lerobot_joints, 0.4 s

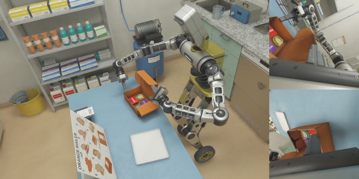R joints 71 29 -64 60 105 -78 -160, 569 -104 87, -2 66 -75, 5 -75 -66, 0. L joints 54 63 -62 110 -17 44 -37, 412 91 218, 6 -100 -1, -63 -5 78, 0. Torso joints 398. Base. Camera 757 1111 1165, -16 -73 -66, -95 30 -11
{"right_j1.pos": 70.9, "right_j2.pos": 29.0, "right_j3.pos": -63.8, "right_j4.pos": 59.9, "right_j5.pos": 105.3, "right_j6.pos": -78.4, "right_j7.pos": -159.6, "right_grip.pos": 0, "left_j1.pos": 54.2, "left_j2.pos": 63.4, "left_j3.pos": -62.1, "left_j4.pos": 110.0, "left_j5.pos": -17.5, "left_j6.pos": 43.9, "left_j7.pos": -37.3, "left_grip.pos": 0, "t1.pos": 398.3, "forward.pos": 0.0, "left.pos": 0.0, "turn_left.pos": 0.0}

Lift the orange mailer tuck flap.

{"right_j1.pos": 70.3, "right_j2.pos": 27.9, "right_j3.pos": -64.5, "right_j4.pos": 58.4, "right_j5.pos": 104.7, "right_j6.pos": -78.0, "right_j7.pos": -160.2, "right_grip.pos": 4, "left_j1.pos": 39.9, "left_j2.pos": 70.9, "left_j3.pos": -55.7, "left_j4.pos": 123.4, "left_j5.pos": -16.7, "left_j6.pos": 38.3, "left_j7.pos": -68.5, "left_grip.pos": 0, "t1.pos": 397.9, "forward.pos": -0.1, "left.pos": 0.1, "turn_left.pos": 0.0}
